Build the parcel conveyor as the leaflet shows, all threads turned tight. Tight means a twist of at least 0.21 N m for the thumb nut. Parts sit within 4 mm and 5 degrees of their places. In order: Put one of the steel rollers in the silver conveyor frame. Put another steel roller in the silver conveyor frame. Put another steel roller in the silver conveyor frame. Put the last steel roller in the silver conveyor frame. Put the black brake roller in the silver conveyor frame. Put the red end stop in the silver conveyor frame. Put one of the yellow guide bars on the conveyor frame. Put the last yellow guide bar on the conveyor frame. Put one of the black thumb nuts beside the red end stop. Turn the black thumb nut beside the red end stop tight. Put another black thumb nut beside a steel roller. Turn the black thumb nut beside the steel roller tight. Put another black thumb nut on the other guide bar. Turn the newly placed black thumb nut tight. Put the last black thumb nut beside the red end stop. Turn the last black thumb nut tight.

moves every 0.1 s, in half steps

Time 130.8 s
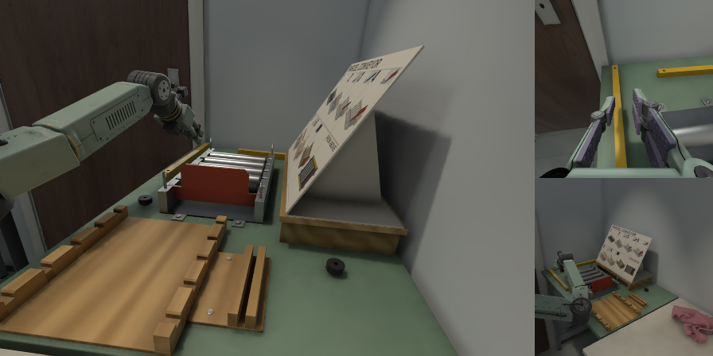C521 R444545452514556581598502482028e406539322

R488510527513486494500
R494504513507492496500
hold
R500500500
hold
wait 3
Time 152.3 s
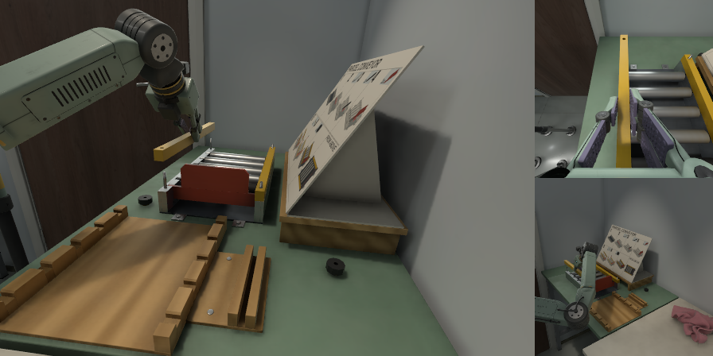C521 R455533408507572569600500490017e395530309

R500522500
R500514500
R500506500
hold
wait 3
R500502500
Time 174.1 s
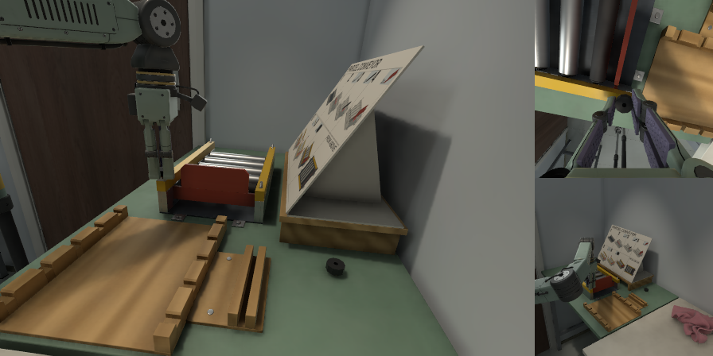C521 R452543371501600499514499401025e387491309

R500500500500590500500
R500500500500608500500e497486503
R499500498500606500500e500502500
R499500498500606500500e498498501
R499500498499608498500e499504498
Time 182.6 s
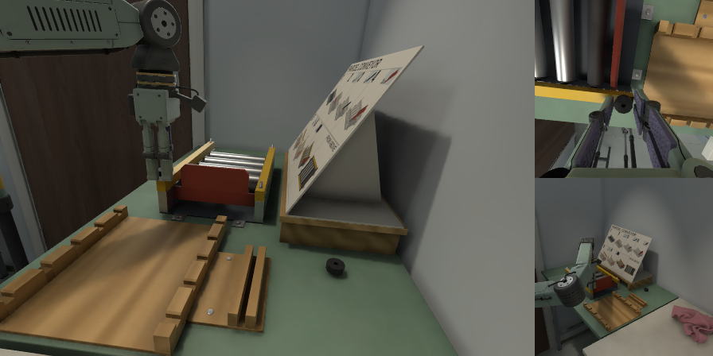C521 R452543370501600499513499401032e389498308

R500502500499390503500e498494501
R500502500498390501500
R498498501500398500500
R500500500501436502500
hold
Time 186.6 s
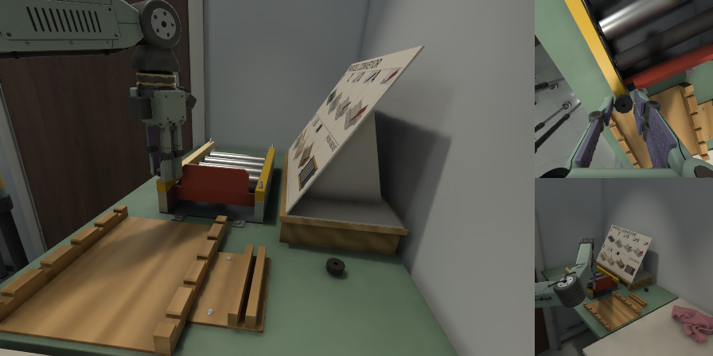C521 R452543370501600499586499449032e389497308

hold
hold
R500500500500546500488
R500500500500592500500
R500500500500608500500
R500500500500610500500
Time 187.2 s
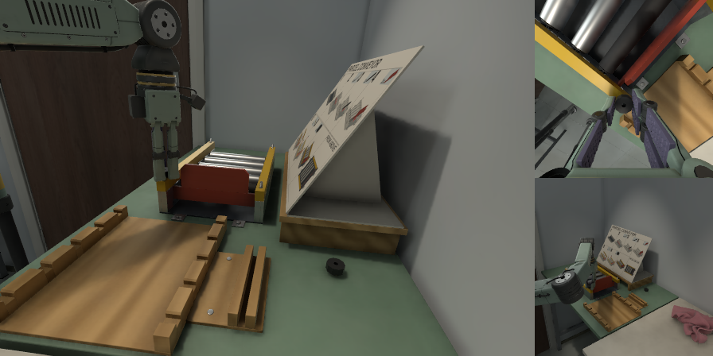C521 R452543370500600499548499413026e388493308

R500500500499612498500
R500500500499610498493e492484501
R500500500502610499504e497498499
R500500500502610499500
R500500500499612498500e500500500
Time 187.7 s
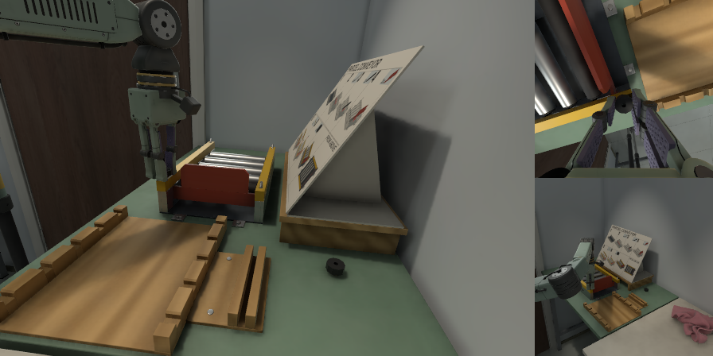C521 R452543371500600499449499414025e386487310

R499500498499612498500e499504498
R499500498502608499500e499504498
R499500498500610500500e499502498
R499500498499610498500
R499500498499596498510
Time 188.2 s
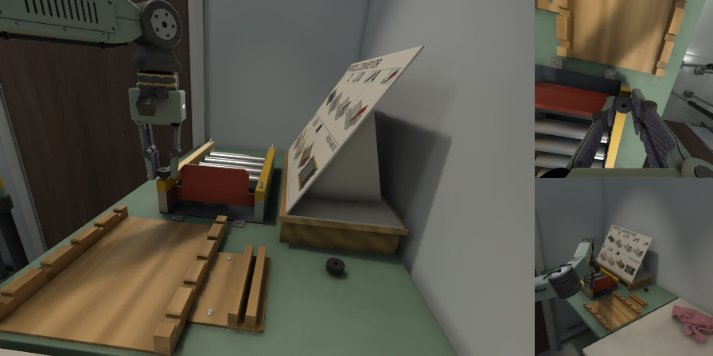C521 R452543371500600499400500500025e386486310

R499500498500520500507
R499500498500436500500e506526492
R500500500500398500500
R501500502500392500500
R500500500500390500500
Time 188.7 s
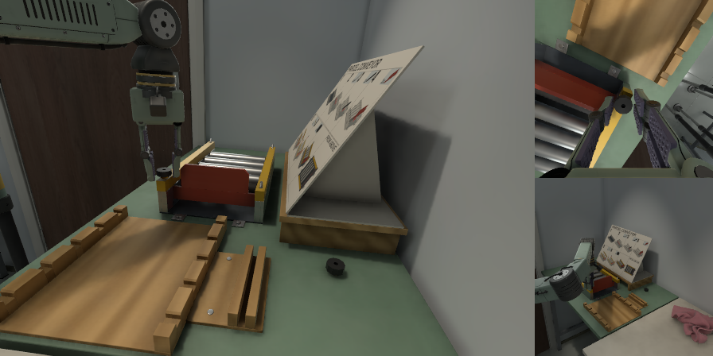C521 R452543370501600499410500456032e387491309

R500500500498390501500
R500500500498390501500
R500500500500390500500e511536496
R500502500500390500500e503516497
R500502500500390500500e498494501
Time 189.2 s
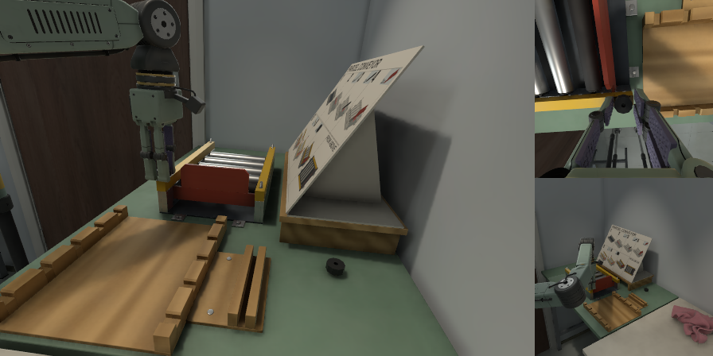C521 R452543370501600499493499400032e389498308

R500500500498392501500
R500498500498390501500e501496502
R500500500501388502500e498496501
R500500500501396502500
R500500500500438500500
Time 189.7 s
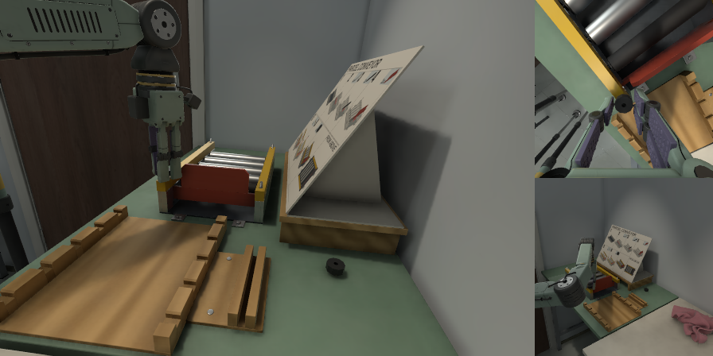C521 R452543370501600499581499441032e389498308

R500500500500478500500
R500500500500496500500
R500500500
R500500500500508500488
R500500500500546500500
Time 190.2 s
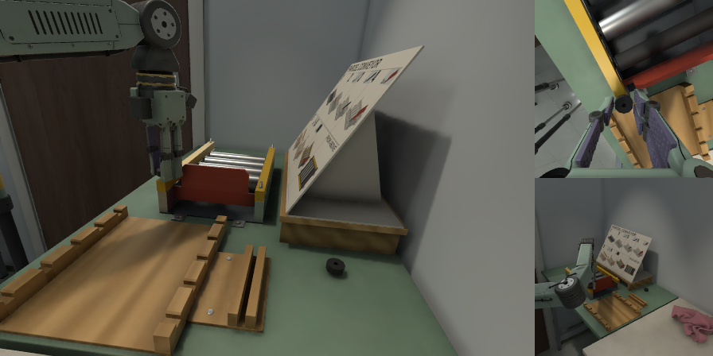C521 R452543370501600499585499448030e389499308

R500500500500588500500
R500500500499608498500
R502500499499610498500
R501500497500612500493
R501500497500610500504
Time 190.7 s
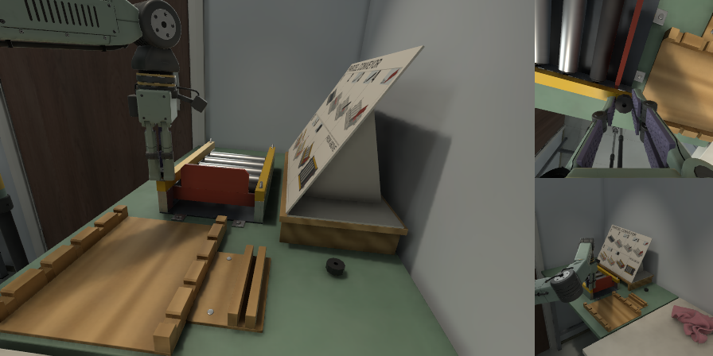C521 R452543371501600499519499402025e387491309

R501500497499610498500e492470507
R499500498499608498500e497498499
R499500498500608500500e499502498
R499500498500610500500e500500500
R499500498500612500500e499502498
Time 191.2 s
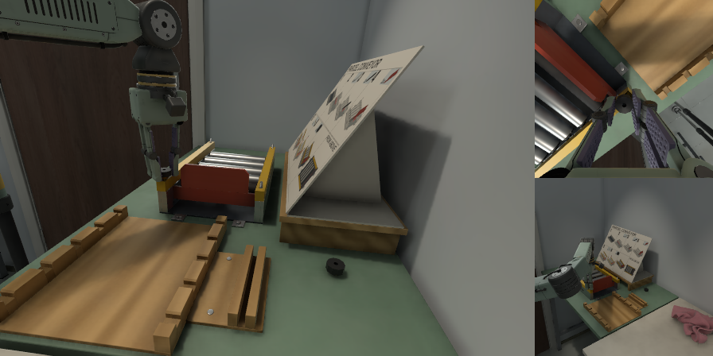C521 R452544371501600499418500443025e386488309

R499500498500610500500e497498499
R499500498499612498500e499504498
R499500498499596498510
R497500499500520500507
R497500499500434500500
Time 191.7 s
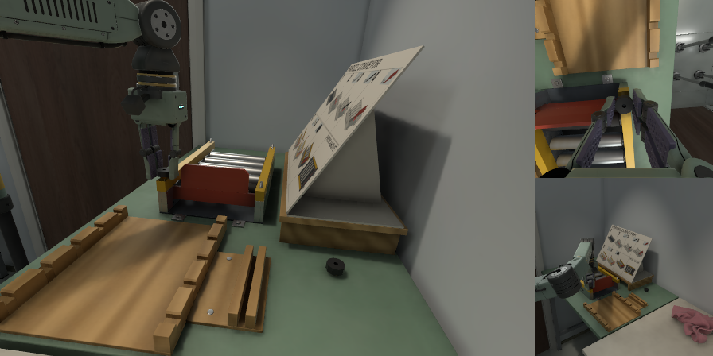C521 R452543370501600499401501513029e386488309

R500500500500398500500e512538492
R502500499500390500500
R500500500498390501500
R500500500498390501500
R500500500500390500500
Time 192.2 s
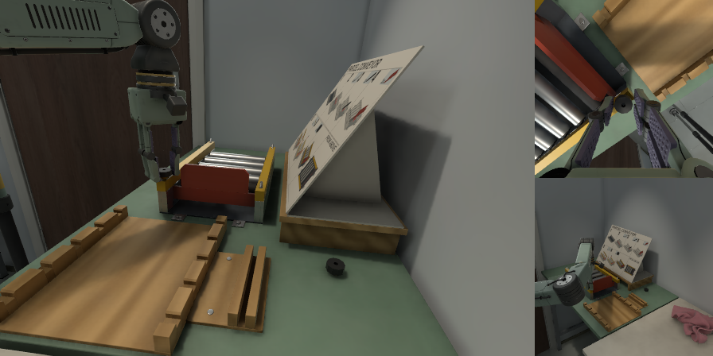C521 R452543370501600499435500424032e389496308

R500502500501390502500e502506499
R498500501498388501500
R500500500498388501500
R500500500501390502500e498494501
R502500499501392502500
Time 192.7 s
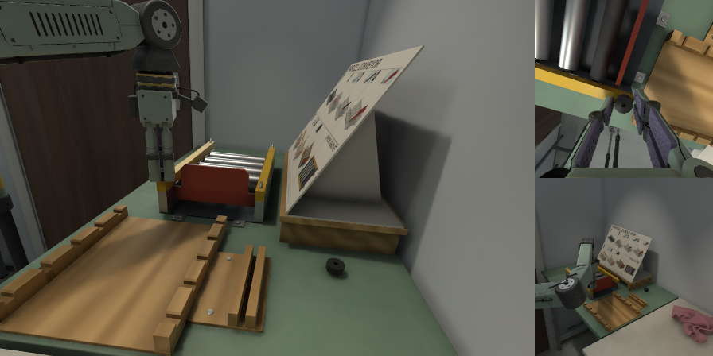C521 R452544370500600499533499406032e389498308

R500498500500390500500e500500500
R501502502500396500500e496488501
R500502500500436500500
R498498501500478500500
hold
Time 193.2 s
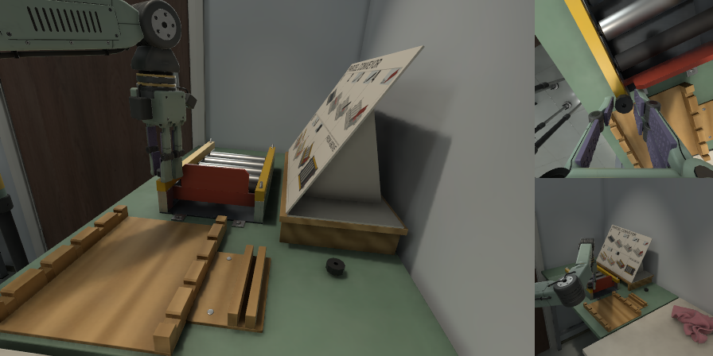C521 R452544370501600499586499450032e389497308

R500500500
R500500500500508500488
R500500500500546500500
R500500500500588500500
R499500498499606498500
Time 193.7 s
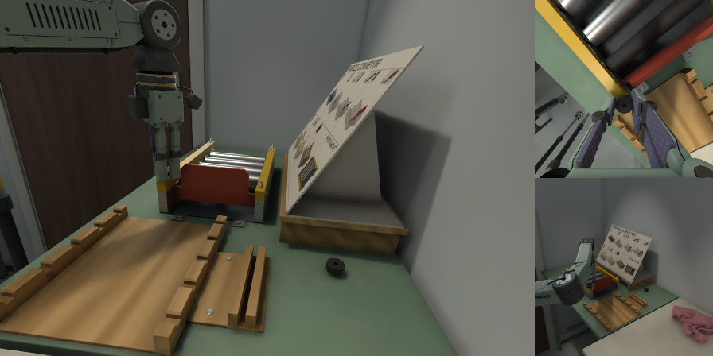C521 R452544371500600499565499424026e388494308

R501500497499612498500
R501500497500612500493
R501500497500612500504e495482504
R499500498499612498500e498496501
R499500498499612498500e498496501
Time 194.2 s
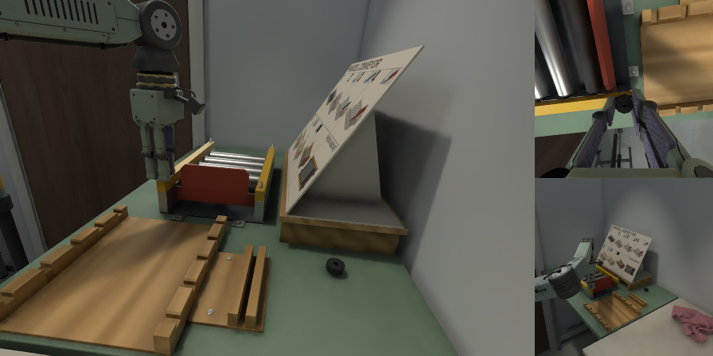C521 R452544371501600499468499405025e386488309

R499500498500612500500e499504498
R499500498500610500500
R499500498500612500500e499506496
R499500498499612498500e499506496
R499500498499610498500
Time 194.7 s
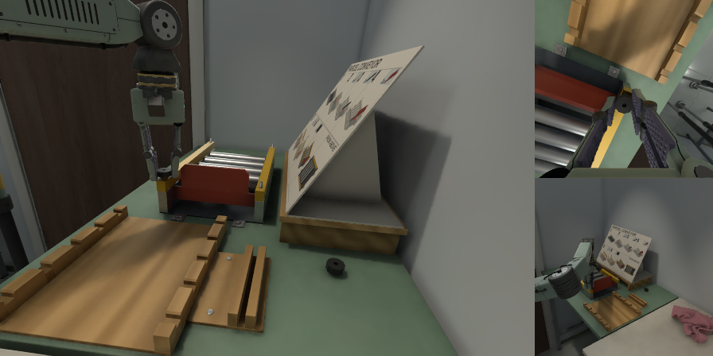C521 R452544371500600499402500481025e386488310

R497500499500594500510e492484502
R497500499500516500507
R497500499500436500500e507532489
R500500500500398500500
R500502500500390500500
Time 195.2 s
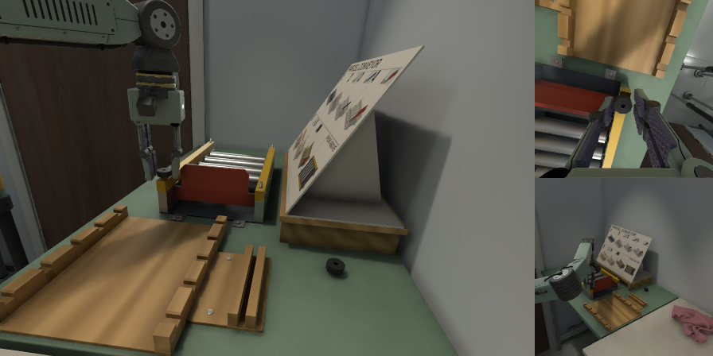C521 R452544370501600499403500476032e387491309

R500500500500388500500
R500500500498388501500
R500500500498388501500
R500500500500392500500e504514499
R500500500500392500500e500500500
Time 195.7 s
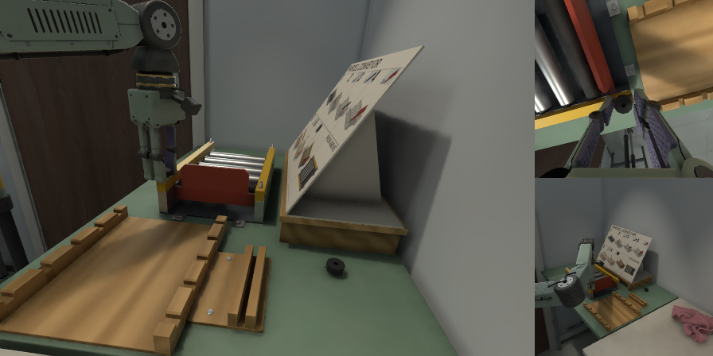C521 R452544370501600499472499404032e389498308

R500500500498390501500
R500500500499390503500e503500501
R500500500501388502500e498494501
R500500500500390500500
R500500500500398500500e502508499
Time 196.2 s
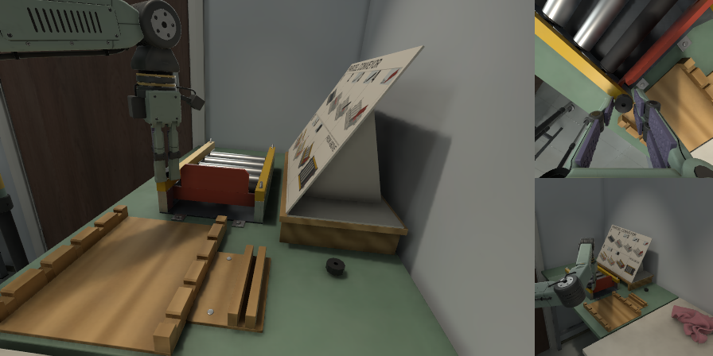C521 R452544370501600499561499421032e389498308

R500500500500438500500
R500500500500480500500
hold
hold
R500500500500546500488
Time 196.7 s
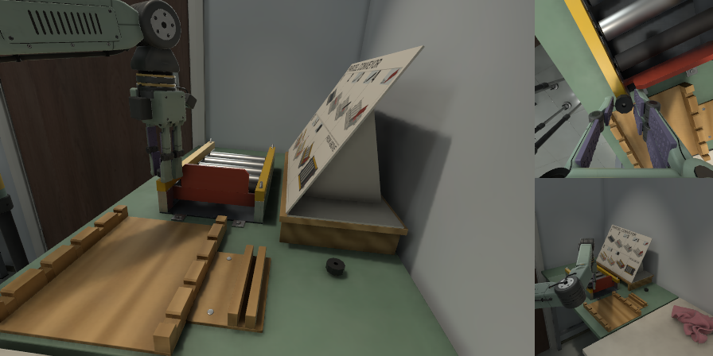C521 R452544370501600499586499449032e389499308

R500500500500592500500
R500500500500608500500
R500500500500608500500
R502500499499610498500
R501500497499612498493
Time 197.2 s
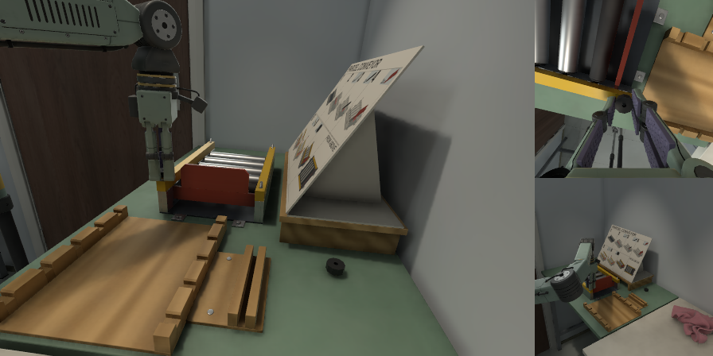C521 R452544371500600499508499400025e387490309

R501500497499610498500e496490501
R499500498499610498500
R499500498499612498500e496490501
R499500498500612500500e499504498
R499500498502608499500e497500499
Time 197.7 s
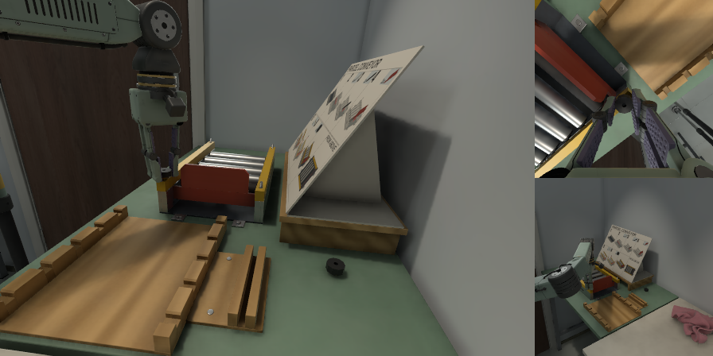C521 R452544371500600499418500442025e386488309

R499500498501610497500e499506496
R499500498499612498500e500500500
R499500498500594500510
R499500498500520500507
R497500499500436500500
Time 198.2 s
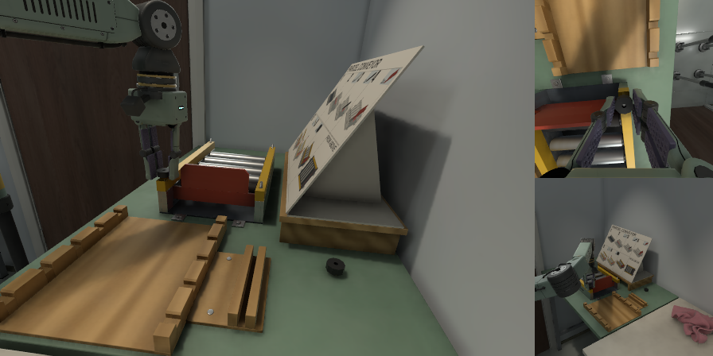C521 R452544370501600499401501514030e386487310

R500500500500396500500
R500500500498390501500e513536494
R500500500498388501500
R500500500500388500500
R500500500500388500500
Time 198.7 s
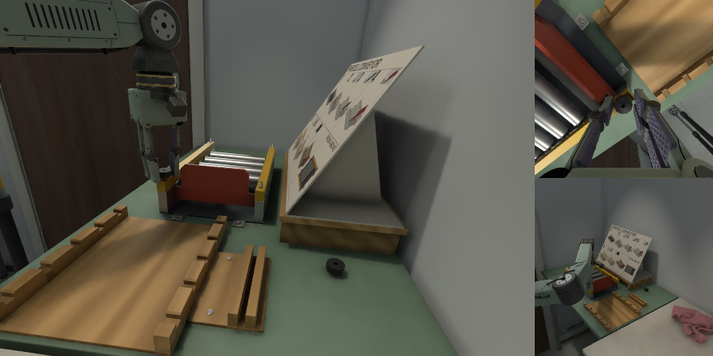C521 R452544370501600499436500423032e388496308

R500500500498392501500
R500500500498392501500e503502501
R500500500501390502500
R500500500501388502500e502506499
R500502500500390500500e496488501
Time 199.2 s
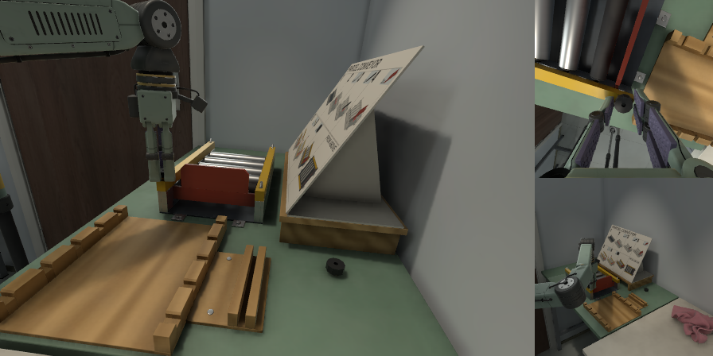C521 R452544370500600500533499406032e389499308

R500500500498390501500
R498498501498396501500
R500500500500436500500
hold
hold
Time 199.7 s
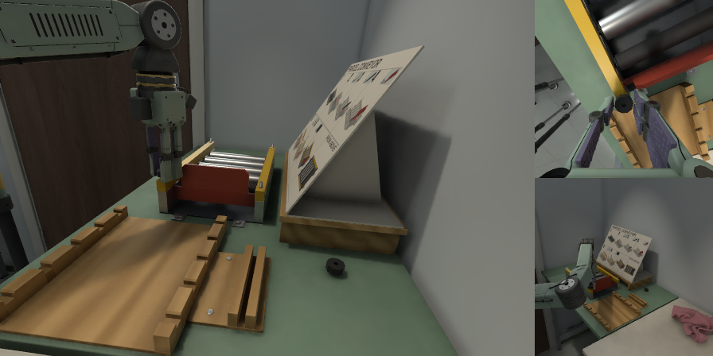C521 R452544370501600499586499450032e390500307

hold
R500500500500546500488
R500500500500592500500
R500500500502608499500
R500500500502610499500
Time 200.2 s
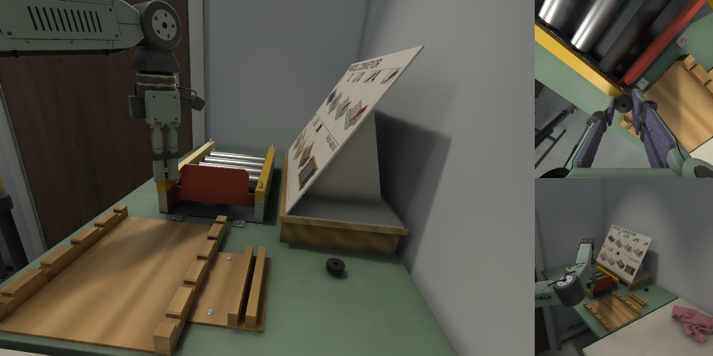C521 R452544370501600499548499412026e388496308

R500500500500612500500
R500500500500610500493
R502500499499610498504
R502500499499608498500e497488503
R501500497499612498500e502504499
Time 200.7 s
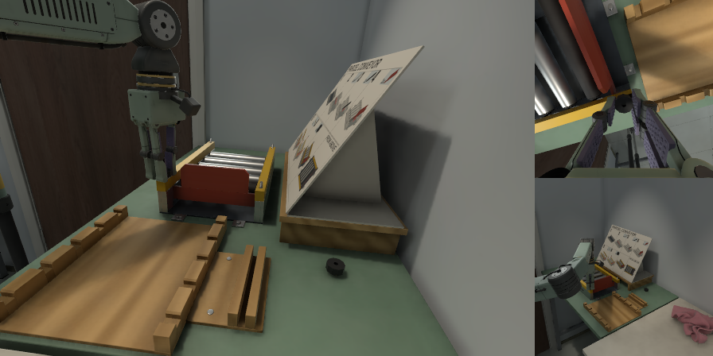C521 R452544371501600499449500414025e386488309

R501500497500612500500
R499500498500610500500e500500500
R499500498499612498500e497500499
R499500498499608498500
R499500498499594498510e500500500
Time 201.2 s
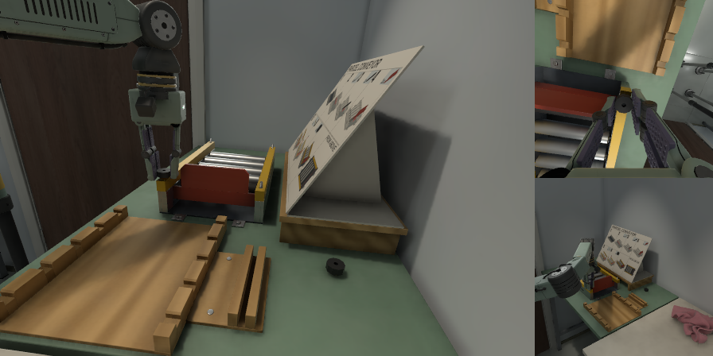C521 R452544371500600499400500501025e386486310

R499500498500518500507
R499500498500436500500e510538491
R500500500500396500500
R500500500500390500500
R500500500498390501500
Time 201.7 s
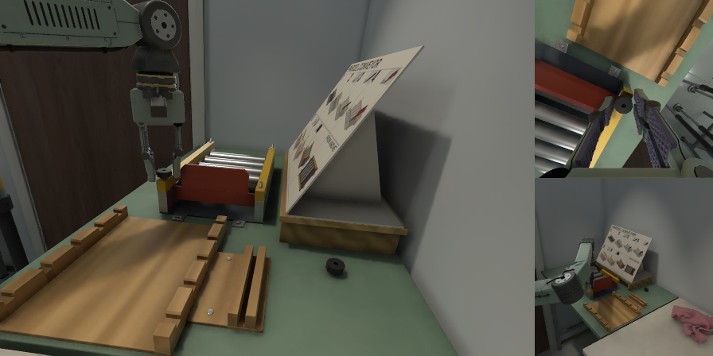C521 R452544370501600500411500455032e388494308

R498500501498392501500
R500502500500390500500e506514500
R500500500500390500500e500500500
R500500500500388500500
R500500500500390500500e500502500
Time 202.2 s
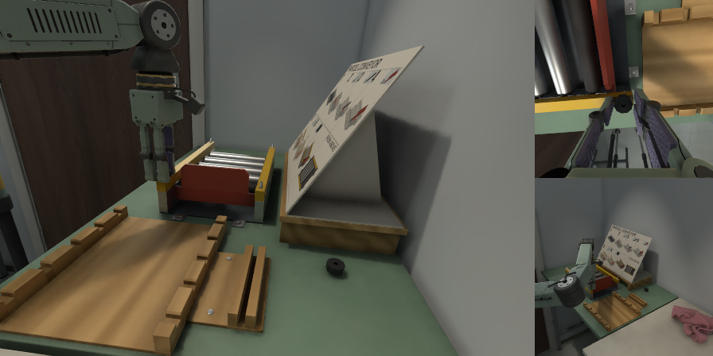C521 R452544370501600499482499402032e389498308

R500500500498388501500e498494501
R500500500498392501500
R500500500501392502500e500498500
R500500500501398502500e496490499
R500500500500438500500
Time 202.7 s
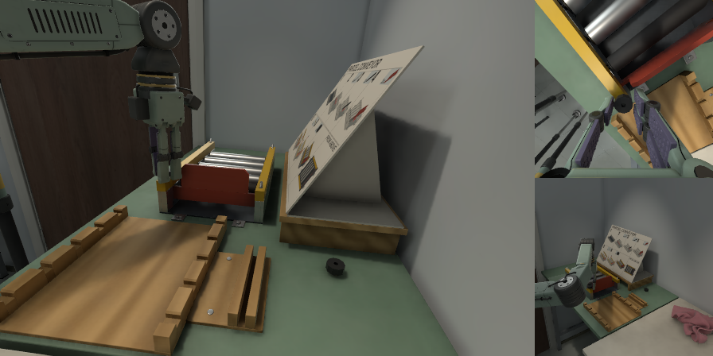C521 R452544370501600499575499434032e389497308

R500500500500478500500
R500500500500496500500
hold
R500500500500508500488
R500500500500546500500
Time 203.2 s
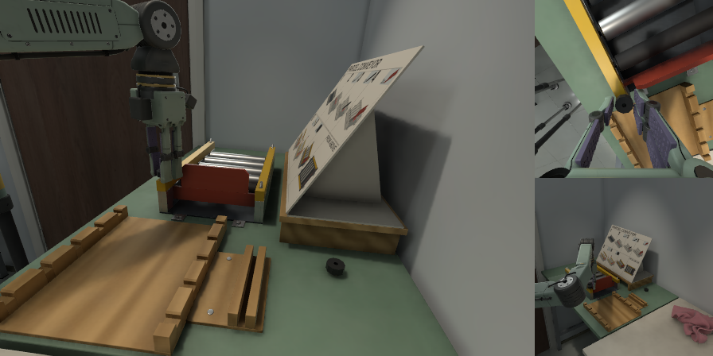C521 R452544370501600499585499448031e389497308

R500500500500588500500
R502500499499608498500
R502500499499610498500
R501500497500610500493
R499500498500612500504e491474505
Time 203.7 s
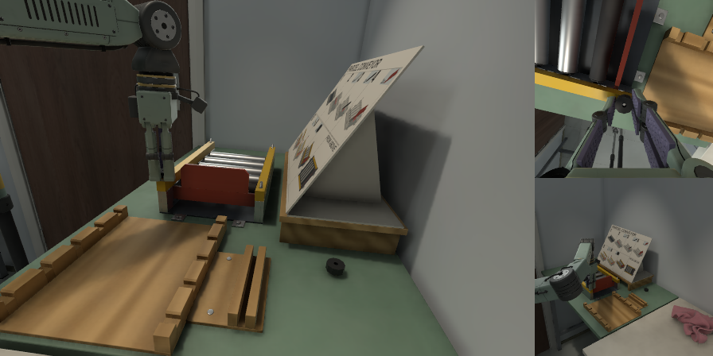C521 R452544371500600499508499400025e386489309

R499500498499610498500e498496501
R499500498499608498500
R499500498500612500500e501506497
R499500498500610500500e501506497
R499500498500610500500e496492501
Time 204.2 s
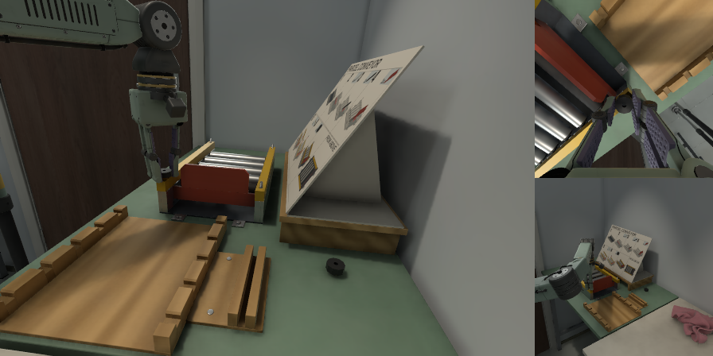C521 R452544371501600499419500442025e386488309

R499500498500612500500e497500499
R499500498499612498500
R499500498499596498510e492482502
R497500499500520500507
R497500499500436500500
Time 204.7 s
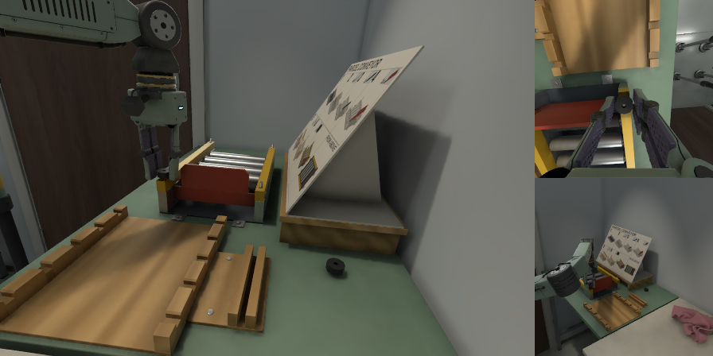C521 R452544370501600499401501514032e385486310

R500500500500396500500
R500500500498388501500
R501500502498388501500
R501500502501392502500e513538496
R500500500501392502500
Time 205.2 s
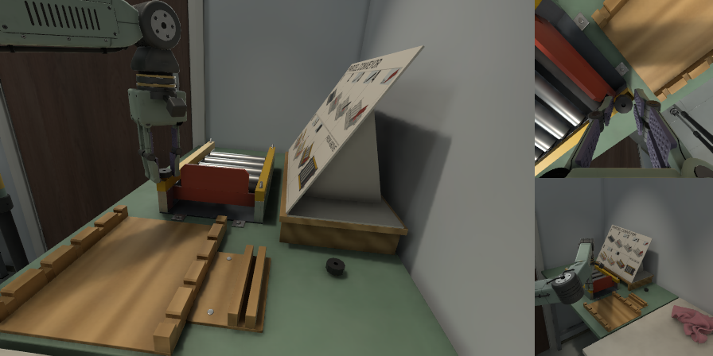C521 R452544371501600499435500424032e388495308

R502500499500388500500
R500500500498388501500e500500500
R500500500498388501500
R500500500500390500500e501510497
R500502500501392502500e497496499
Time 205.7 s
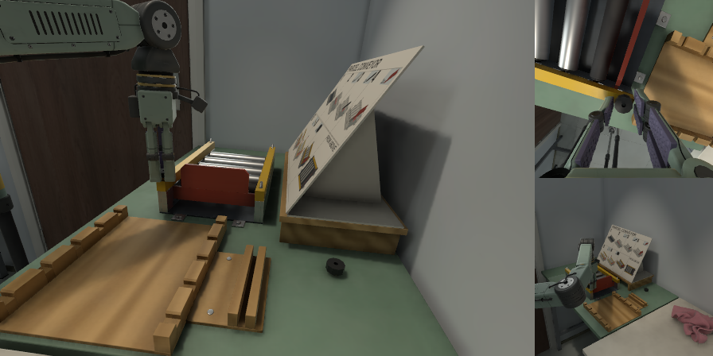C521 R452544370501600499534499406032e389499308

R499500498498390501500e496490499
R500498500500398500500
R500500500500436500500
R500502500500478500500
hold
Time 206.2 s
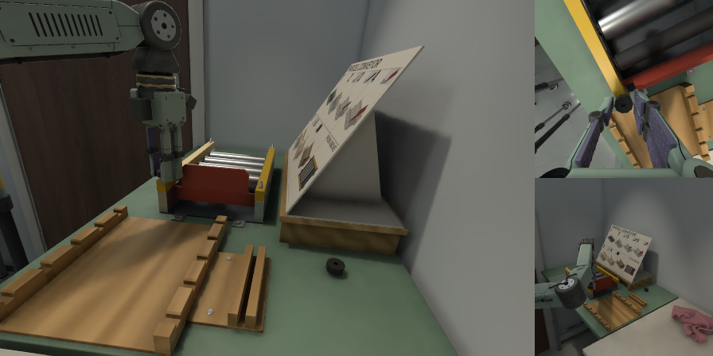C521 R452544370501600499586499450032e389499307

hold
R500500500500548500488
R500500500500594500500
R500498500500608500500
R500500500502608499500
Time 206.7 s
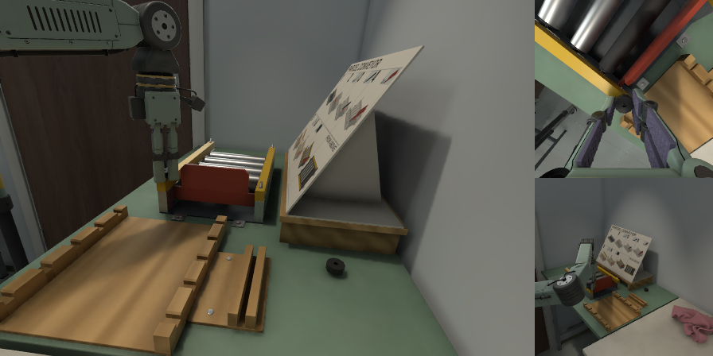C521 R452544371500600499548499412026e388495308

R502500499499612498500
R499500498499612498500
R499498498500610500493
R499498498500608500504e498496501
R499498498500610500500e502504499
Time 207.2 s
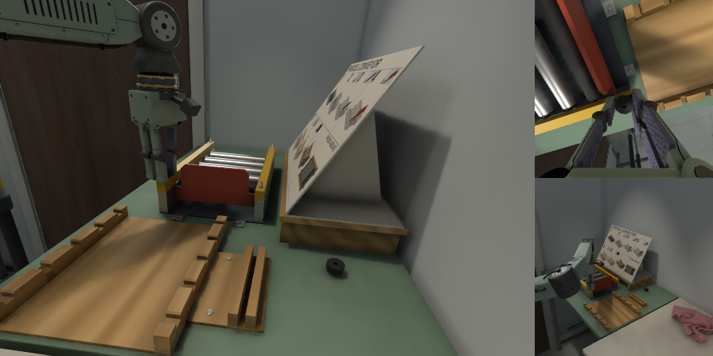C521 R452544371501600499449500414025e386488309

R497498499500606500500e500500500
R496498501500580500500e504510499
R500498500500466500500e500500500
hold
R498500501
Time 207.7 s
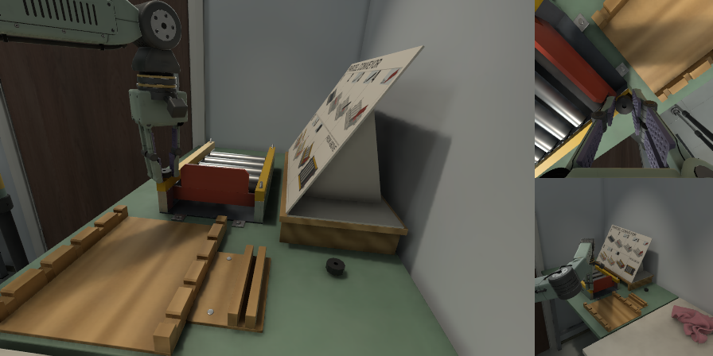C521 R452544370501600500428500431025e386488309

hold
hold
R499500498500508500490
R499500498500522500500
R500500500500530500500
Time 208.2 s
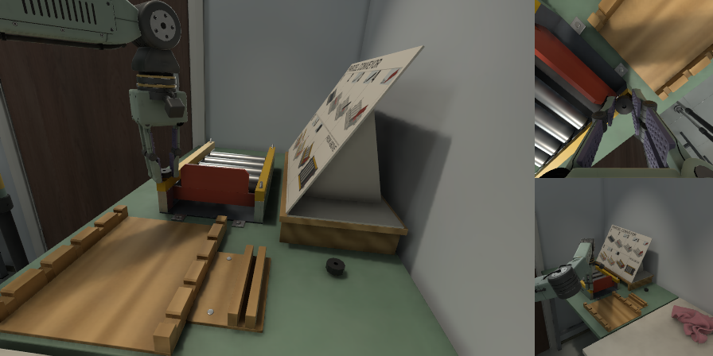C521 R452544370501600499421501438025e386488309

R498500501500528500500e502504499
R498500501500516500500
hold
hold
R500500500501502502510
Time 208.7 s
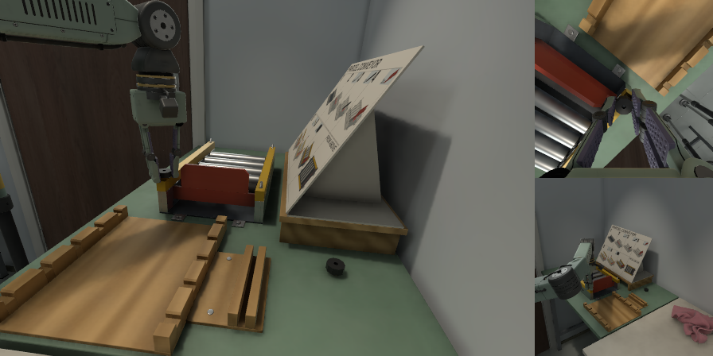C521 R452544370501600499416501446025e386488309

R500500500501500502509
R500498500500500500500
hold
hold
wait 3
R500494500
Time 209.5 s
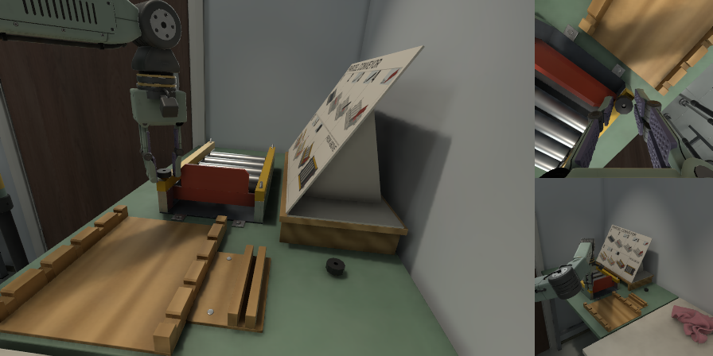C521 R452544370501600499416500446034e386488309

R501488502
R499474504
R499460509
R502450525
R505450541
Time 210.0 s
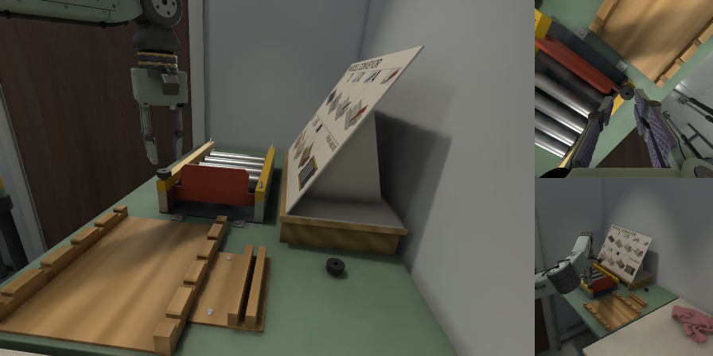C521 R452534374501600499416500446034e387484312

R504462553
R505474555e537502530
R503486543e536520520
R503492528e525518511
Re512510505
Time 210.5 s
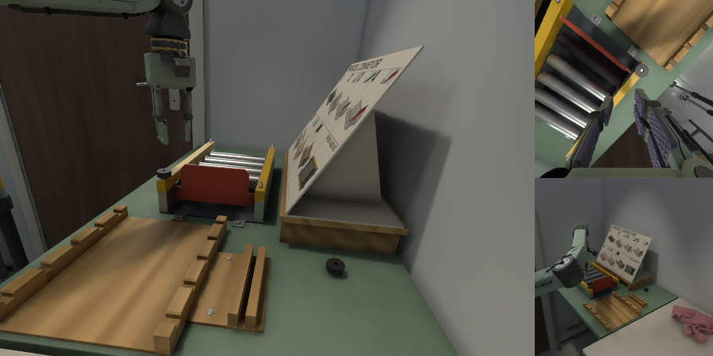C521 R453529385501600499416500446034e395484318

hold
R500502500
hold
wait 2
B503502500
B511507500
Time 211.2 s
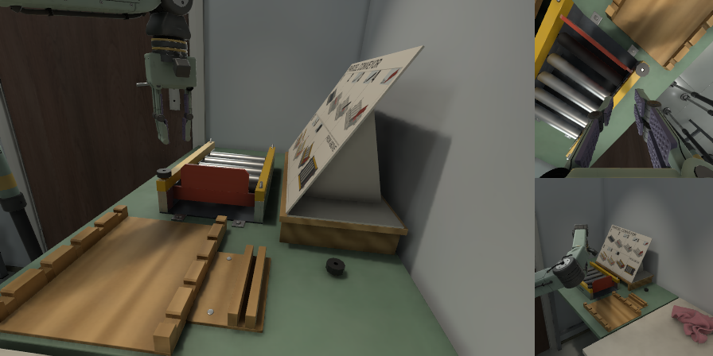C521 R453529385501600499416500446034e395484319

B522513500
B533520500
B542526500
B548531500
B553533500
